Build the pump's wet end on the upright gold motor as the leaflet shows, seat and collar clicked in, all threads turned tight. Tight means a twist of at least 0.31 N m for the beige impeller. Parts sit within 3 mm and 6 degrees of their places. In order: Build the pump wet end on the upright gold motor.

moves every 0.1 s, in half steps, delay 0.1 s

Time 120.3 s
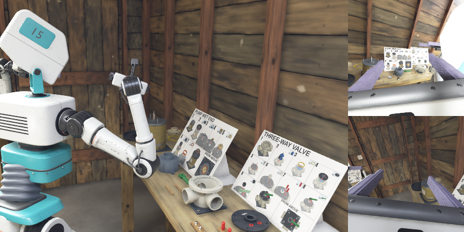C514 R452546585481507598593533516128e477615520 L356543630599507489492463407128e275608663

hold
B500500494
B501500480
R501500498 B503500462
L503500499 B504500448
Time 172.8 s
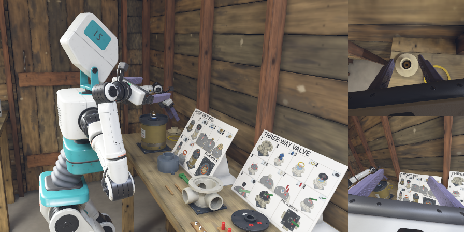C514 R483546542552507585579533449128e459615477 L506640766545584532557500418068e404591723

L500526500
L501508499
L500500500
hold
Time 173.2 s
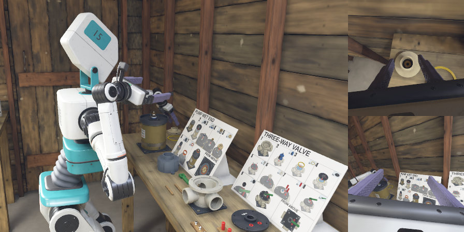C514 R483546542552507585579533449128e459615477 L506644766544583533559500419068e404593723

L501504501
L507518504
L511532505499500499500
L507538504
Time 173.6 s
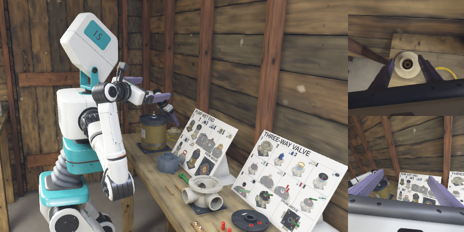C514 R483546542552507585579533449128e459615477 L508648767544584532559500419068e406594722

L503534503
L501528501
L500522500
L500512500
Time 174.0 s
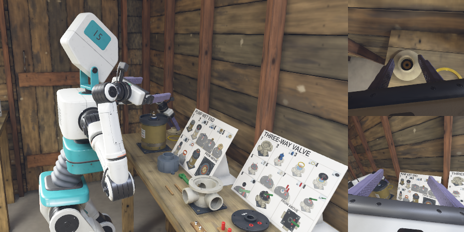C514 R483546542552507585579533449128e459615477 L508654767545583532559500419068e407597722

hold
L500500500
hold
L499500501500500500460
L499500501500500500460
L500500500500500500460
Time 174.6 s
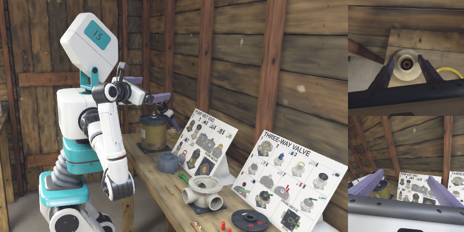C514 R483546542552507585579533449128e459615477 L508655767545583532559500419068e406597722

hold
L500500500500500500460
L500500500500500500490
L500494500500500500490
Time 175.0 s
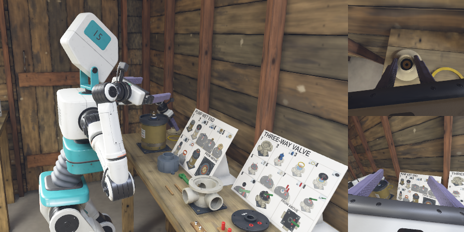C514 R483546542552507585579533449128e459615477 L508655767545583532559500419047e406597722

L500466500500500500490
L500432497
L497406489
L493398479
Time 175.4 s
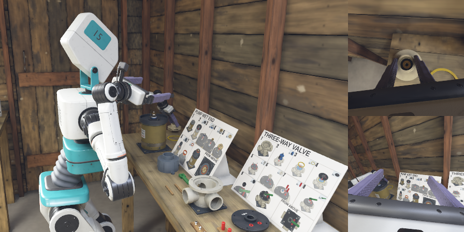C514 R483546542552507585579533449128e459615477 L508642766545583533559500419047e406592723

L487396471
L482400463
L481404454
L479410447
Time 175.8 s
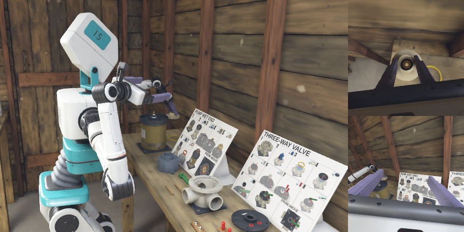C514 R483546542552507585579533449128e459615477 L504620758545583533559500419047e402584724

L476414438
L472418434
L469426428
L469432423
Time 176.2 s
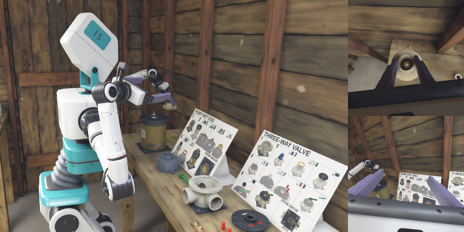C514 R483546542552507585579533449128e459615477 L498602744545583533559500419047e400578725

L468436418
L466440414
L465448410
L463456406
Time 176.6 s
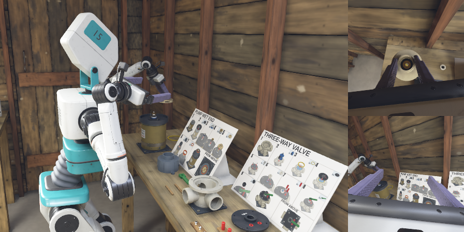C514 R483546542552507585579533449128e459615477 L491589726545583533559500419047e399573724

L463466403e503462491
L462474402e493446490
L460492400e489444489
L460512403499500501500e493458490
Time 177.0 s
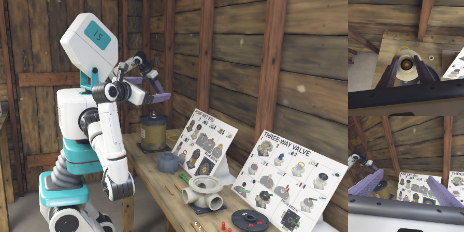C514 R483546542552507585579533449128e459615477 L482584705545583533559500420047e398563722

L468534421e501484496
L476552444e506504500
L487556468
L494548486
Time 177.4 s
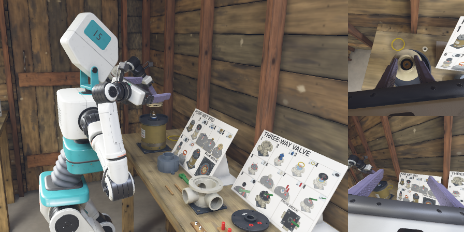C514 R483546542552507585579533449128e459615477 L477593692545583534560500420047e399562722

L500528494
hold
hold
hold
hold
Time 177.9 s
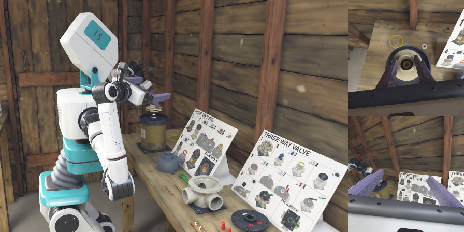C514 R483546542552507585579533449128e459615477 L477597692545583533560500420047e399564723

L500504500
L499508499
L497512500
L500510500
L501510501
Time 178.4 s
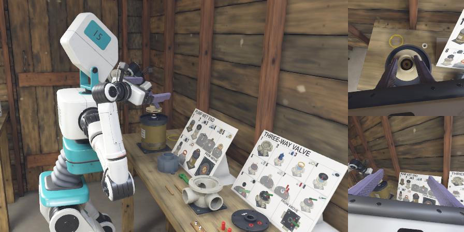C514 R483546542552507585579533449128e459615477 L476599691545583533559500420047e398565723

L500512500
L500510500
hold
hold
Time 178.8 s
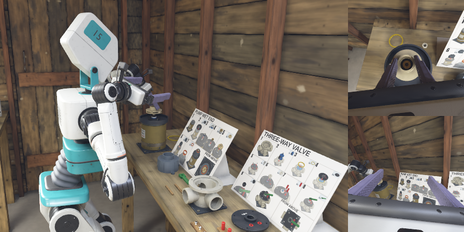C514 R483546542552507585579533449128e459615477 L477600691545583533559500420047e398565723

L500506500500516500500
L501508499500530500500
L501508499500536500500
L501508499500538500500
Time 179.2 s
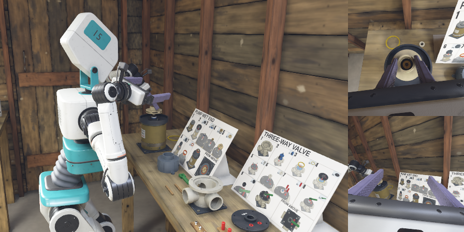C514 R483546542552507585579533449128e459615477 L477600691550583525544500410047e393568725

L500508497500538500500
L500508497500538500500
L500508497500538500500
L500508497500536500500
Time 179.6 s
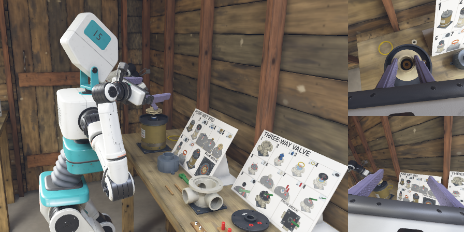C514 R483546542552507585579533449128e459615477 L477600690555583510517500401047e385572727

L500508497500536500500
L500508497500538500500
L500508497500538500500
L500508497500538500500
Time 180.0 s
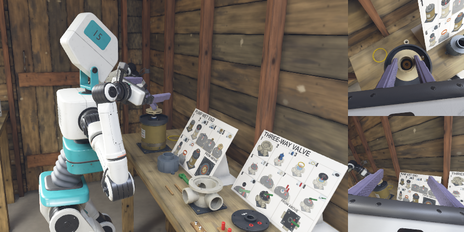C514 R483546542552507585579533449128e459615477 L477600690556583494490500401047e380575728

L500508497501538501500
L499508496501536501500e492500500
L497508497500536500500e494504500
L497508497501538501500e506506500
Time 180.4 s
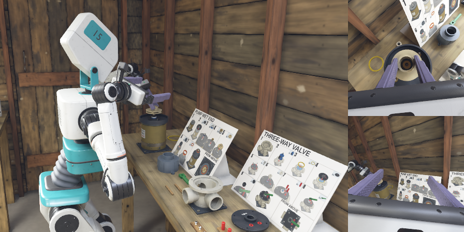C514 R483546542552507585579533449128e459615477 L477600689552583479463500407047e378576728

L497508497501538501500
L497508497501538501500
L497508497501538501500
L497508497501534501500
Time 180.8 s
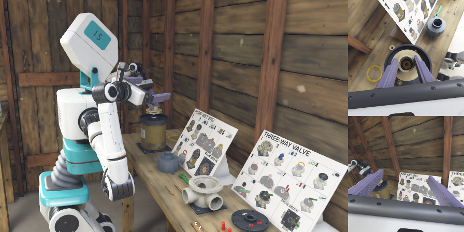C514 R483546542552507585579533449128e459615477 L476600688544583465438500421047e381577728

L499508499500522500500
hold
hold
R501500501 L500500500
hold
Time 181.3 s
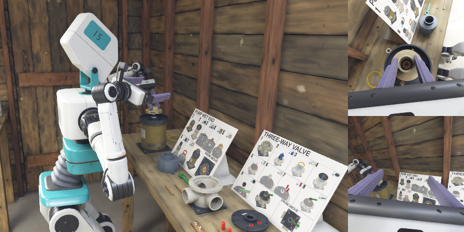C514 R483546542552507585579533449128e459615477 L476600688541583461431500427047e383578728

hold
hold
L500500500500500500511
hold
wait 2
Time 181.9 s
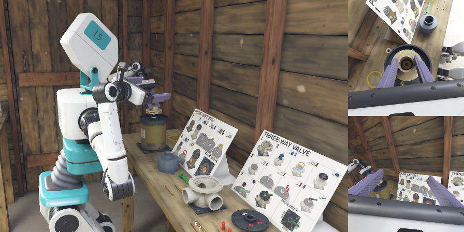C514 R484546542552507585579533449128e459615477 L476600688541583461431500427057e383578728

hold
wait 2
L500500500509500508500
L500500500517500517500
L500500500520500522500
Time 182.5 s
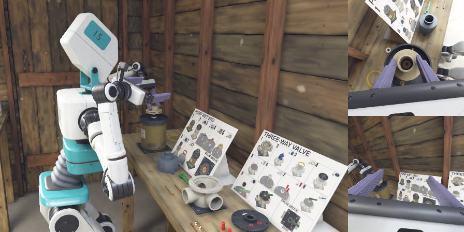C514 R483546542552507585579533449128e459615477 L476600688537586465431500427058e388576727

L499500501522500524500
L497502503523500522500
L496504504523500522500
L496504504522500524500
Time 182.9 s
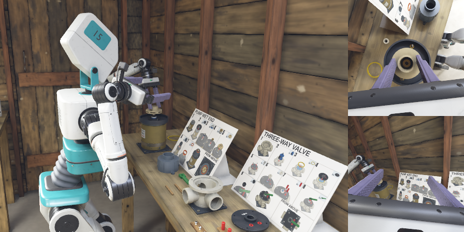C514 R484546542552507585579533449128e459615477 L476600689522596480431500427058e399570724

L494504503522500524500e542464477
L496502504522500521500e535458475
L494502506522498521500e532456473
L496502504513468515500e512448476
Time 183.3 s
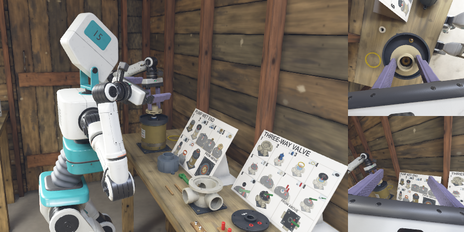C514 R484546542552507585579533449128e459615477 L475601690505600496431500427058e408561718

L499502501504426507500e493454485
L500500500500406500500
L500500500500402500500
L500500500500400500500
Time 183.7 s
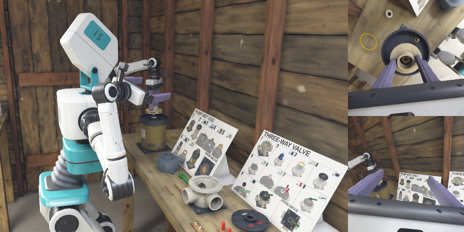C514 R484546542552507585579533449128e459615477 L474601690500600500479500402058e407554716

L500500500500400500500
L500500500500402500500e494482494
L500500500500402500500
L500500500500400500500
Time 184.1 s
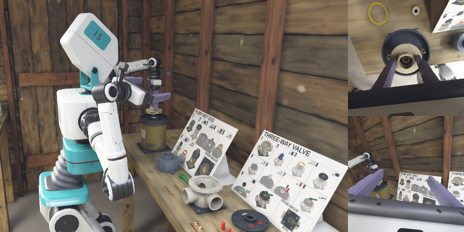C514 R484546542552507585579533449128e459615477 L474601690500600500552500414058e406551715

L500500500500400500500
L500500500500402500500
L500500500500402500500e494480492
L500500500500400500500
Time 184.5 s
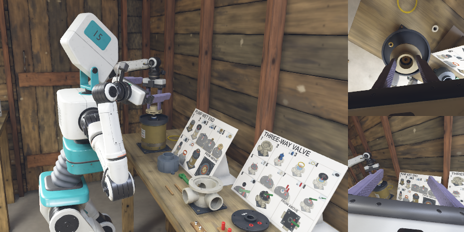C514 R484546542552507585579533449128e459615477 L474601690500600500596500473058e404548714

L499498499500400500500
L500500500500402500500
L500500500499402501500
L500500500500400503500
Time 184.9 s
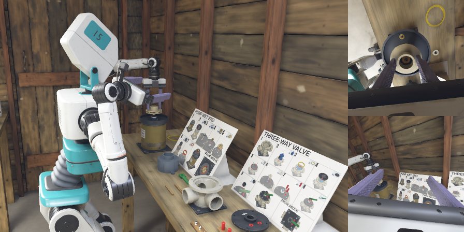C514 R484546542552507585579533449128e459615477 L474601690501600500589500546058e403545713

L500500500501404501500
L501500499500436500500
L500500500500474500500
hold
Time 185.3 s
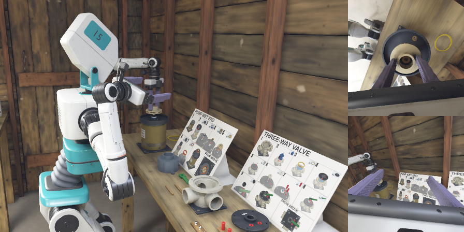C514 R484546542552507585579533449128e459615477 L474601690500600500550500587058e403543711

hold
L500500500500500500460
L500500500500500500460
L500500500500500500460
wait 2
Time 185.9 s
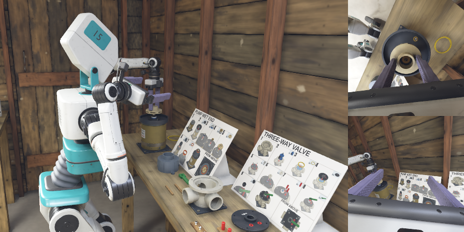C514 R484546542552507585579533449128e459615477 L474601690500600500549500587052e403543711

L500500500500502500490
L500500500500504500490
L500500500500536500490e499500501
L500500500500578500500
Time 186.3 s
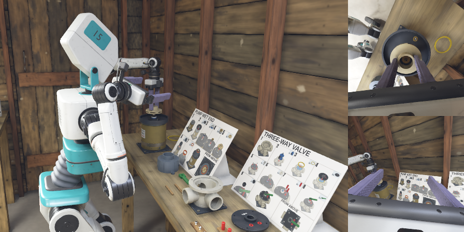C514 R484546542552507585579533449128e459615477 L474601690500600500553500585047e403543711

L500500500500602500500
L500500500499606499500
L500500500499606499500
L500500500500608500500
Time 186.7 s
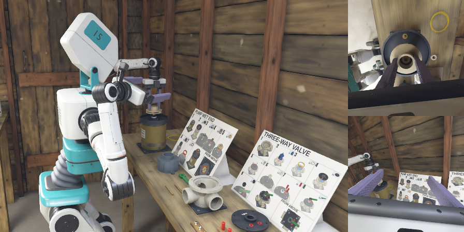C514 R484546542552507585579533449128e459615477 L474601690500600500597500526047e404547714

L500500500500608500500e503512506
L500500500499606499500
L500500500499606499500
L500500500499608499500
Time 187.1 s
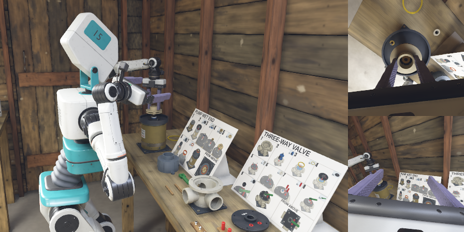C514 R484546542552507585579533449128e459615477 L474601690500600500585500448047e406551715

L500500500499608499500
L500500500499606499500e503510503
L500500500499606499500
L500500500500608500500
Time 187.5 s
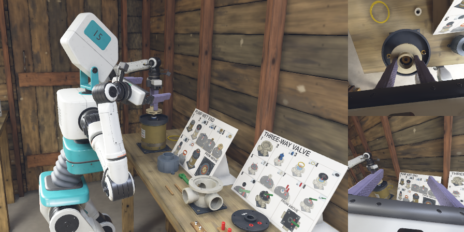C514 R484546542552507585579533449128e459615477 L474601690500600500521500402047e407554716

L500500500500608500500
L500500500499606501500
L500500500499606501500e503508503
L500500500500608500500e496492499
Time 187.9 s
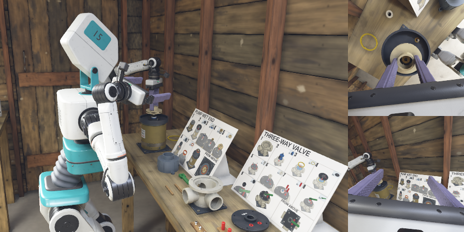C514 R484546542552507585579533449128e459615477 L474601690500600500444500417047e408556717

L500500500499608501500
L500500500499606501500e503504500
L500500500500606500500e500500500
L500500500500608500500e499494499
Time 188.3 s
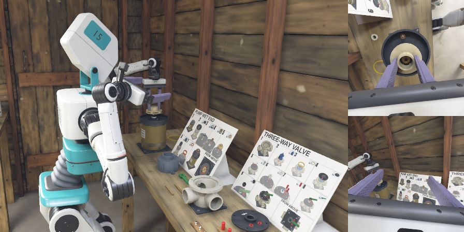C514 R484546542552507585579533449128e459615477 L474601690500600500401500483047e407556716

L500500500500608500500
L500500500500606500500e501506501
L500500500500606500500e499494499
L500500500500608500500
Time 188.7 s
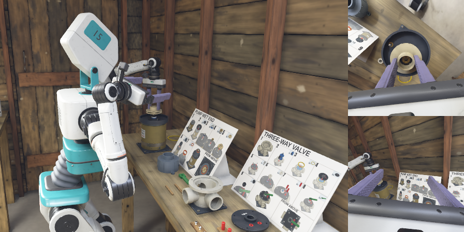C514 R484546542552507585579533449128e459615477 L474601690500600500420500560047e407556716

L500500500500608500500e503504500
L500500500500608500500
L500500500500606500500
L500500500500604500500
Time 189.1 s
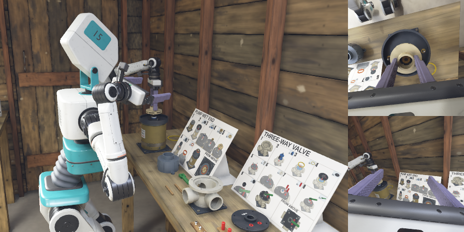C514 R484546542552507585579533449128e459615477 L474602690500600500489500599047e408558717

L500500500500572500500e501504501
L500500500500528500500
hold
hold
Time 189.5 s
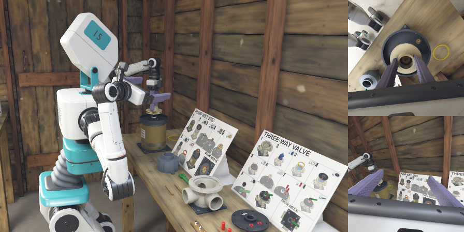C514 R484546542552507585579533449128e459615477 L474602690500600500530500595047e409558717

L500500500500500500511
hold
hold
hold
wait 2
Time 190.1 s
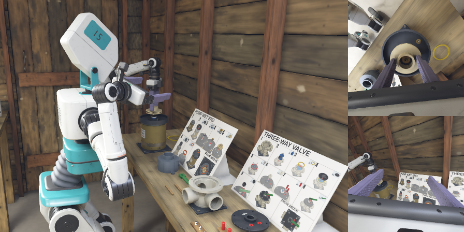C514 R484546542552507585579533449128e459615477 L474602690500600500530500595058e409558717

L500500500500484500500
L500500500500442500500
L500500500500406500500
L500500500500392500500e494486497
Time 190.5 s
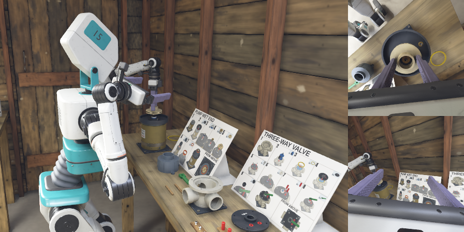C514 R484546542552507585579533449128e459615477 L474602690500600500491500600058e408558717

L500500500500392500500
L499500499500392500500
L500500500499392501500e493486496
L500500500499392501500
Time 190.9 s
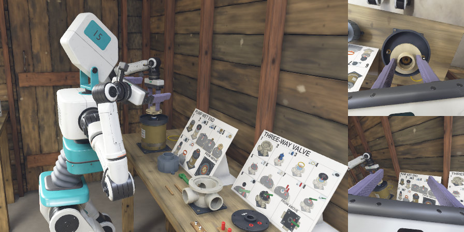C514 R484546542552507585579533449128e459615477 L474602690500600500421500561058e407555716

L500498500500392500500
L500500500500392500500
L500500500500392500500e493484496
L500500500500390500500
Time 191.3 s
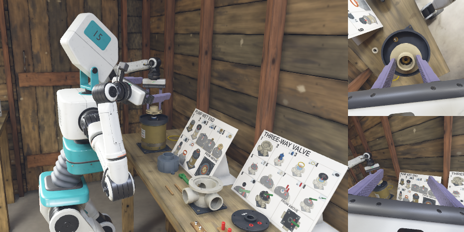C514 R484546542552507585579533449128e459615477 L474602690500600500401500484058e406552715

L500500500500390500500
L500500500500392500500e493482493
L500500500500392500500
L500500500500392500500
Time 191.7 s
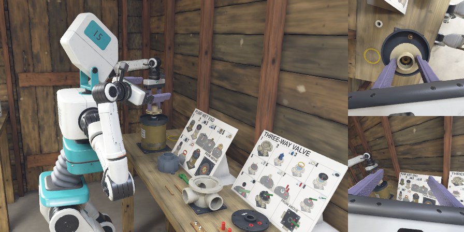C514 R484546542552507585579533449128e459615477 L474601690500600500445500416058e405548714

L500500500500392500500
L500498500500392500500e493480490
L500500500500392500500
L500500500500392500500
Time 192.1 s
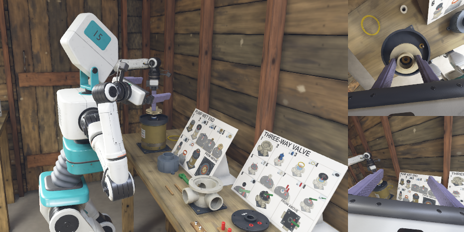C514 R484546542552507585579533449128e459615477 L474602690500600500524500403058e403545712

L500500500500392500500e494478489
L500500500501392501500
L500500500501392501500
L500500500500392500500
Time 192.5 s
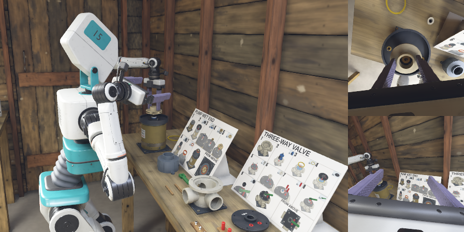C514 R484546542552507585579533449128e459615477 L474602690500600500587500451058e402540710

L500500500500392500500e493478485
L500500500500392500500
L500498500500392500500e497492494
L500500500500392500500
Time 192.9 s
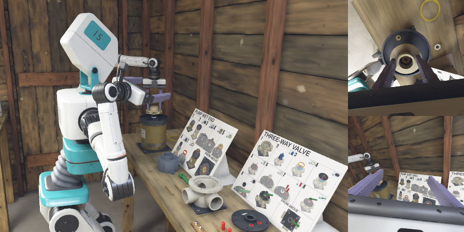C514 R484546542552507585579533449128e459615477 L474601690500600500595500530058e401537707

L500502500500392500500
L500500500500392500500
L500498500499408501500
L500500500500450500500
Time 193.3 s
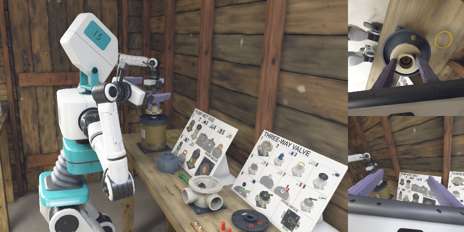C514 R484546542552507585579533449128e459615477 L474601690500600500547500588058e401533704

hold
hold
hold
L500500500499500501460
L500500500499500501460
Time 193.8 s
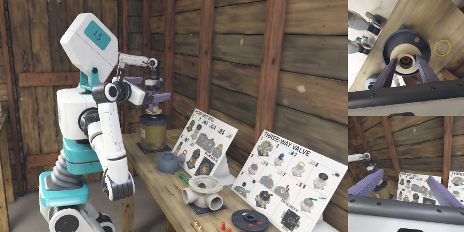C514 R484546542552507585579533449128e459615477 L474602690500600500541500591058e400533704

L500500500500500500460
hold
L500500500500500500490
L500500500500500500490
